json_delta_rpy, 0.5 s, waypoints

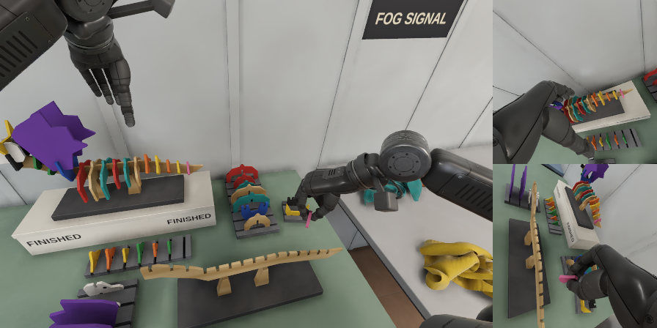R 323 -335 1023, 5 4 -100, 79 61 6, 1, tips 16 40 124, 24 55 125, 7 56 125, -10 43 56, -22 42 51. L 559 -29 1243, 0 0 -100, -100 0 0, 96, tips 15 12 123, 21 -106 124, 4 -106 125, -13 -107 122, -28 -104 102. Base. Head -27 35. Camera 83 -43 1418, 71 -37 -59, -46 -89 1

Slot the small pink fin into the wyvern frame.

{"right": {"position": {"x": -31.9, "y": -41.4, "z": -7.7}, "rotation": {"roll": 0.0, "pitch": 0.4, "yaw": 21.9}, "thumb": {"thumb_x": 4.0, "thumb_y": 21.0, "thumb_z": -9.0}, "index": {"index_x": -1.9, "index_y": -9.0, "index_z": -3.6}, "middle": {"middle_x": -1.4, "middle_y": -9.7, "middle_z": -4.8}, "ring": {"ring_x": -0.1, "ring_y": -0.6, "ring_z": 0.2}, "little": {"little_x": 0.5, "little_y": -0.4, "little_z": 0.0}}, "left": {"position": {"x": 0.1, "y": -0.2, "z": 0.0}}, "base": {"forward": -0.1, "left": 0.1, "turn_left": 0.0}}
